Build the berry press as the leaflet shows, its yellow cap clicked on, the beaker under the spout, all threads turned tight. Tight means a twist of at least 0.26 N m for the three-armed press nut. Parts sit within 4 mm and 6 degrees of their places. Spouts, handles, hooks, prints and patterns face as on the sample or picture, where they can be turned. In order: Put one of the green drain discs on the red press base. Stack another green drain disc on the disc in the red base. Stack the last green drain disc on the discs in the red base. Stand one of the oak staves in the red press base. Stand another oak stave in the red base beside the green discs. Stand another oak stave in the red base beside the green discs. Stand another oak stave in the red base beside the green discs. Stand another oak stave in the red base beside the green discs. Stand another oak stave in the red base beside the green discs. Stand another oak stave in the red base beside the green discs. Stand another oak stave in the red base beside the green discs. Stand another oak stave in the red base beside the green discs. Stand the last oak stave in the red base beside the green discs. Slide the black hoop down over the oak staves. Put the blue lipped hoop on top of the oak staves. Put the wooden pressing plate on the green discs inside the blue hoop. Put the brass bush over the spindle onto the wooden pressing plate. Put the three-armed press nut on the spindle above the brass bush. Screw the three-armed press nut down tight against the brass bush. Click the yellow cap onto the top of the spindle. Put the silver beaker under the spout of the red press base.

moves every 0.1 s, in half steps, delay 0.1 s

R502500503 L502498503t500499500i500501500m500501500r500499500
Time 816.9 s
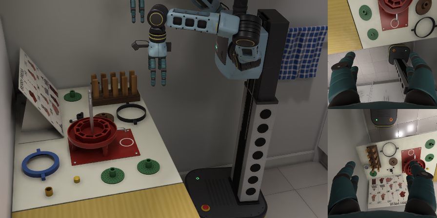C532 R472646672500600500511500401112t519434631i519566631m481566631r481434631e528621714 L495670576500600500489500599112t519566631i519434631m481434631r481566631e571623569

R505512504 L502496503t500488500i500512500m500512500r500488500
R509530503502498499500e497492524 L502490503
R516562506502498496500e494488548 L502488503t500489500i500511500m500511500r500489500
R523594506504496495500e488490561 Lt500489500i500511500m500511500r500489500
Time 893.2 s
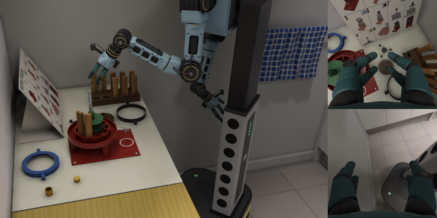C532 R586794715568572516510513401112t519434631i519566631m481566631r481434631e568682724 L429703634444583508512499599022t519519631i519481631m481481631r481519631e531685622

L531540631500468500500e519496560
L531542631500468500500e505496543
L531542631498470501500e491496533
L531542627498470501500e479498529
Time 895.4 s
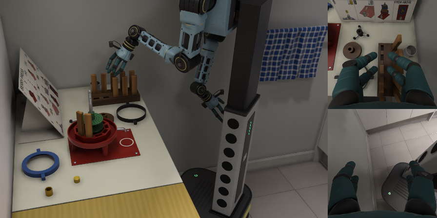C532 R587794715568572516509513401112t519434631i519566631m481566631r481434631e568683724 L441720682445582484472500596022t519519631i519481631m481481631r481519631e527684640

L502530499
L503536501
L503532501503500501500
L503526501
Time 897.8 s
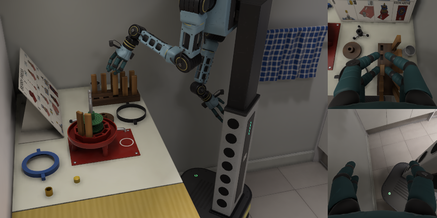C532 R587794715568572516509513401112t519434631i519566631m481566631r481434631e568683724 L441716682445582485472499596009t519512631i519487631m481489630r481512630e528684640

L484410438500528500500
L477434414499538498500
L472454395498546501500
L471462389498550501500e490506400
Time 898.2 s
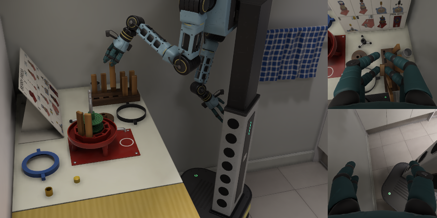C532 R587794715568572516510513401112t519434631i519566631m481566631r481434631e568683724 L438704675444582492484499599009t519512631i519487631m481489630r481512630e527684636

L469464388498550501500e487500395
L471464389500552500500
L471464389500552500500
L472464388500552500500
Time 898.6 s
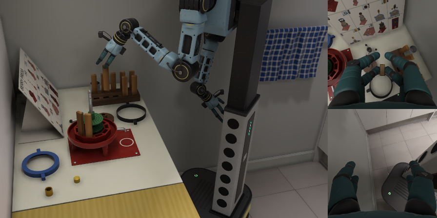C532 R586794715568572516510513401112t519434631i519566631m481566631r481434631e568683724 L433698656444583509514499599009t519512631i519487631m481489630r481512630e525685620

L472464388500550500500
L473462390500550500500
L473458390501550502500
L473452390501550502500
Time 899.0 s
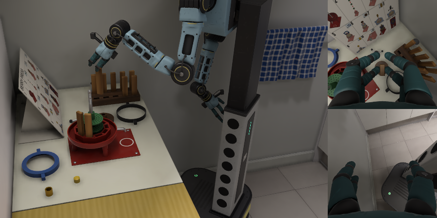C532 R586794715568572516510513401112t519434631i519566631m481566631r481434631e568682724 L428693639449583524541499591009t519512631i519487631m481489630r481512630e521682606

L473446390501550502500
L473440390500552500500
L473436390502552499500
L473436390502552499500
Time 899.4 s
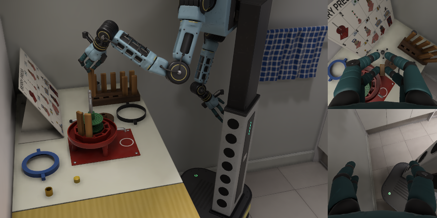C532 R586794715568572516510513401112t519434631i519566631m481566631r481434631e568682724 L423685621458583537564499577009t519512631i519487631m481489630r481512630e515677595

L475436389503550501500e437430432
L475438389501550502500e443412423
L475450389501550502500e445404426
L475468389500550500500e447396432
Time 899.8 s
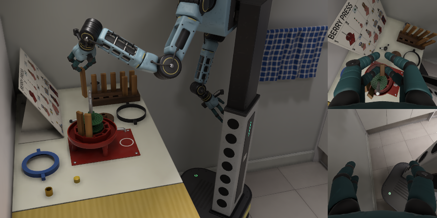C532 R586794715568572516510513401112t519434631i519566631m481566631r481434631e568683724 L418676604470582548583497556009t519512631i519487631m481489630r481512630e504666585

L477500395500548500500e451400446
R501500502 L478532404500542500500
L487574431501530502500
L493606458
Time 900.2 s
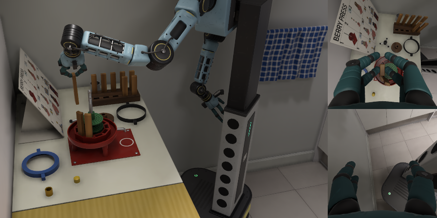C532 R586794715568572516510513401112t519434631i519566631m481566631r481434631e568682724 L414676588484582555595496532009t519512631i519487631m481489630r481512630e496651576

L502626484498506501500
L504624495
L506602501
L506572501
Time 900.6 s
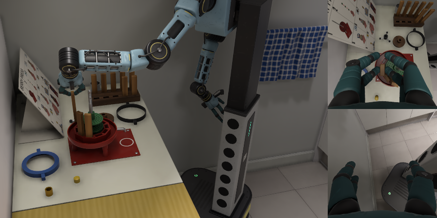C532 R586794715568572516510513401112t519434631i519566631m481566631r481434631e568682724 L413695584487581557596497528009t519512631i519487631m481489630r481512630e494651577

L504542502
hold
L504506502
hold
